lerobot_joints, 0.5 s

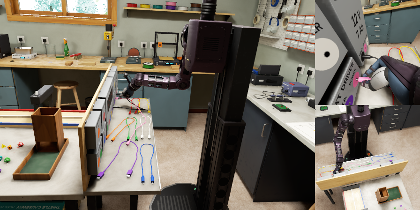R joints -5 21 5 98 -7 -63 122, 462 -356 80, 72 17 -67, -10 -94 -34, 2, tips 10 28 105, 16 47 107, 6 38 53, -9 36 47, -18 35 43. Torso joints 788. Base. Camera 355 1063 611, -9 -92 -38, -100 8 6
{"j1.pos": -4.6, "j2.pos": 20.7, "j3.pos": 4.7, "j4.pos": 98.5, "j5.pos": -6.8, "j6.pos": -62.8, "j7.pos": 122.4, "grip.pos": 2, "thumb_x.pos": 9.9, "thumb_y.pos": 27.9, "thumb_z.pos": 104.8, "index_x.pos": 15.7, "index_y.pos": 46.6, "index_z.pos": 106.6, "middle_x.pos": 5.5, "middle_y.pos": 37.8, "middle_z.pos": 52.9, "ring_x.pos": -8.6, "ring_y.pos": 35.9, "ring_z.pos": 46.8, "little_x.pos": -18.3, "little_y.pos": 34.9, "little_z.pos": 42.8, "t1.pos": 787.7, "forward.pos": 0.0, "left.pos": 0.0, "turn_left.pos": 0.0}

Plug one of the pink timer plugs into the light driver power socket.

{"j1.pos": -4.4, "j2.pos": 20.7, "j3.pos": 4.7, "j4.pos": 98.3, "j5.pos": -6.8, "j6.pos": -62.6, "j7.pos": 122.4, "grip.pos": 0, "thumb_x.pos": 14.5, "thumb_y.pos": 53.0, "thumb_z.pos": 94.6, "index_x.pos": 17.9, "index_y.pos": 20.9, "index_z.pos": 94.2, "middle_x.pos": 5.5, "middle_y.pos": 37.6, "middle_z.pos": 53.1, "ring_x.pos": -9.0, "ring_y.pos": 35.4, "ring_z.pos": 47.2, "little_x.pos": -17.8, "little_y.pos": 34.2, "little_z.pos": 43.0, "t1.pos": 787.8, "forward.pos": 0.1, "left.pos": 0.0, "turn_left.pos": 0.0}
